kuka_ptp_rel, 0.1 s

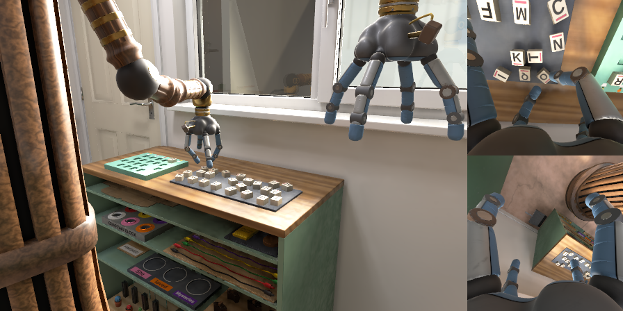R joints 87 87 -121 132 66 -70 -40, 416 -417 319, 0 0 -100, 0 100 0, 195, tips 0 -110 179, 109 0 179, 0 109 179, -109 0 179. L joints -46 21 78 84 -21 -89 -61, 588 345 63, -1 1 -100, -87 50 1, 31, tips 0 25 179, 146 0 157, 0 -26 179, -146 0 158. Torso joints 621. Base. Camera -180 -648 419, 66 70 -26, 73 -69 -1

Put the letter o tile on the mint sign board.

L: PTP_REL {A1 0.04, A2 -0.04, A3 -0.01, A4 -0.23, A5 0.04, A6 0.23, A7 0.05}
L: GRIP(31.4)
